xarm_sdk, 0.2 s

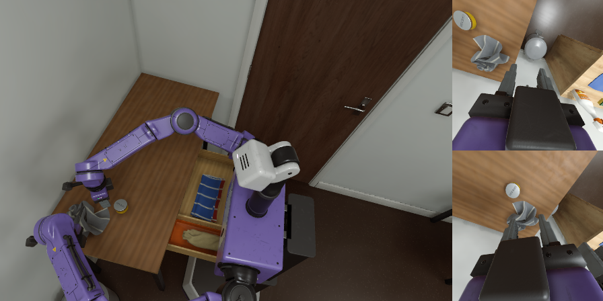R 582 -22 372, 0 0 -100, -55 84 0, 45. L 592 168 372, 0 0 -100, -14 99 0, 45. Base. Camera 196 345 1365, -2 -58 -82, -98 -15 14
right.set_servo_cartesian([582.0, -21.9, 372.1, -179.8, 0.1, -146.7])
right.set_gripper_position(410)
left.set_servo_cartesian([591.7, 167.5, 372.3, -180.0, -0.2, -171.7])
left.set_gripper_position(403)
base.move(0.0, 0.0, 0.0)

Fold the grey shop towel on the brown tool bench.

right.set_servo_cartesian([582.4, -22.0, 372.0, -179.8, 0.1, -146.7])
left.set_servo_cartesian([591.9, 167.9, 371.9, -179.9, -0.2, -171.9])
base.move(14.7, -0.2, -1.4)
